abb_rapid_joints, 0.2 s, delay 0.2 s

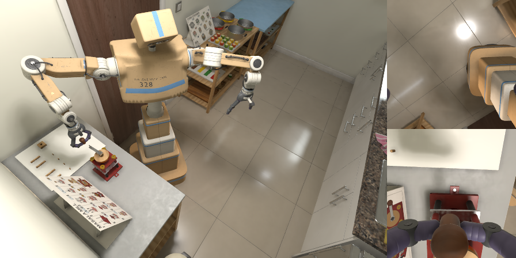R joints -7 108 -17 126 -55 2 0, 236 -469 208, 5 7 -100, -58 82 3, 14, tips 0 -17 130, 0 14 130. L joints 126 -13 104 91 84 35 -76, 385 413 403, 0 0 -100, 0 -100 0, 126, tips 0 75 146, 0 -74 147. Torso joints 641. Base. Camera 1055 -219 1305, -54 29 -79, 34 93 10
T_ROB_R: MoveAbsJ [-7.2,108.1,-17.0,126.1,-55.0,2.4,-0.4], vmax, fine, tool0;
T_ROB_R: g_MoveTo 14.2;
T_ROB_R: Set_thumb [0.0,-17.1,129.6];
T_ROB_R: Set_index [0.0,13.6,130.1];
T_ROB_L: MoveAbsJ [126.0,-12.9,104.5,91.3,83.7,34.7,-75.9], vmax, fine, tool0;
T_ROB_L: g_MoveTo 126.1;
T_ROB_L: Set_thumb [0.0,74.5,146.0];
T_ROB_L: Set_index [0.0,-74.1,146.5];
Set_torso [641.2];
Set_base [0.0,0.0,0.0];

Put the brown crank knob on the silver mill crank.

T_ROB_R: MoveAbsJ [-19.6,107.9,-1.2,126.4,-56.9,2.9,4.5], vmax, fine, tool0;
T_ROB_R: g_MoveTo 0.4;
T_ROB_R: Set_thumb [0.0,-13.1,128.1];
T_ROB_R: Set_index [0.0,6.1,127.1];
T_ROB_L: MoveAbsJ [126.1,-13.0,104.4,91.5,83.7,34.7,-76.0], vmax, fine, tool0;
